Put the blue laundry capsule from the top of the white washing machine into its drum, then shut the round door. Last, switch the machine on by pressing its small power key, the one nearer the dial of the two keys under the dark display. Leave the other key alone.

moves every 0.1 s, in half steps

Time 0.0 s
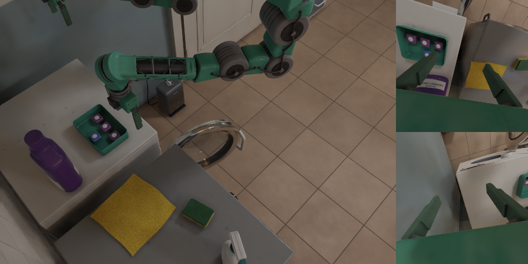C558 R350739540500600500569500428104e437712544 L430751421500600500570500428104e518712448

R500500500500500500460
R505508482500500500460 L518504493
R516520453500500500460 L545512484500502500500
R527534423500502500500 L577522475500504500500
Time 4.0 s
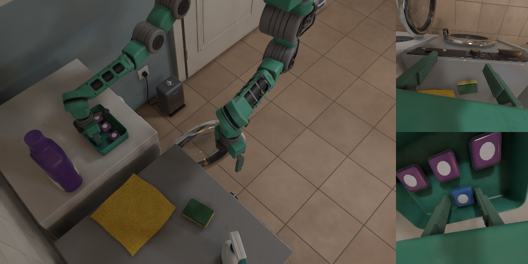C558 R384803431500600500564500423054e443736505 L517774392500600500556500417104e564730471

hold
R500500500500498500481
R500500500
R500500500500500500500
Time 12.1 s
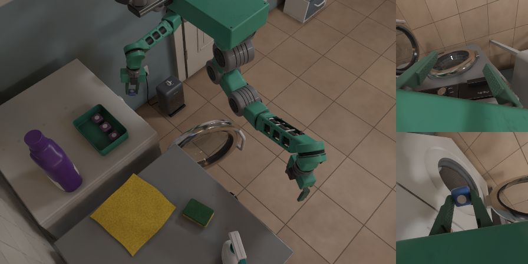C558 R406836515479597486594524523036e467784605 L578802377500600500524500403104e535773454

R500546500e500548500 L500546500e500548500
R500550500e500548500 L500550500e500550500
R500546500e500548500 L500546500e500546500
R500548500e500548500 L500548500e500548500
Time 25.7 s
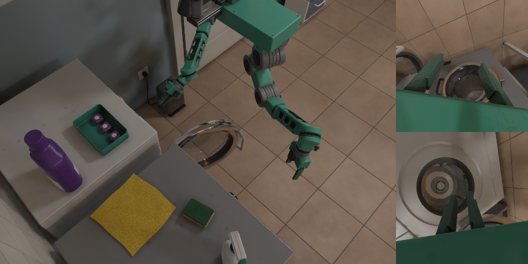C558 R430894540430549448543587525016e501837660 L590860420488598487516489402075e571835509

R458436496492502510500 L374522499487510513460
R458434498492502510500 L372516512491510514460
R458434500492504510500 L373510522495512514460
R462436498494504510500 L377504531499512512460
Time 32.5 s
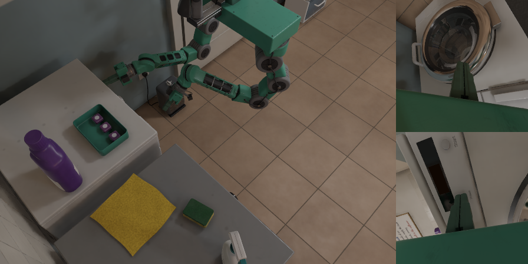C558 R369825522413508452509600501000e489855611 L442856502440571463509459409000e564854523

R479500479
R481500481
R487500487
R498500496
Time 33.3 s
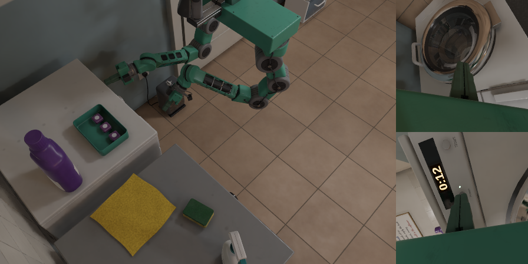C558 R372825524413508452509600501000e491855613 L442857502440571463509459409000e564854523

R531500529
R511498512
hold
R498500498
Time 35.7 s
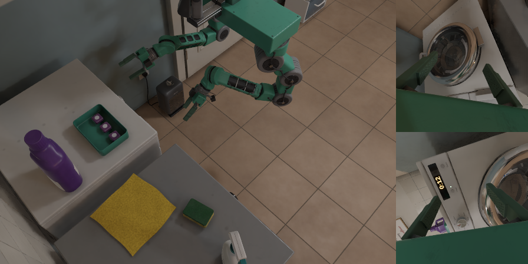C558 R395830546416526453525596510104e516843635 L471856499441574467506464407104e593851524

hold
hold
hold
hold
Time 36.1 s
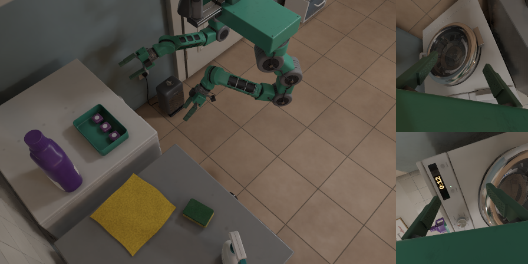C558 R395830546416526453525596510104e516843635 L471856499441574467506464407104e593851524

done
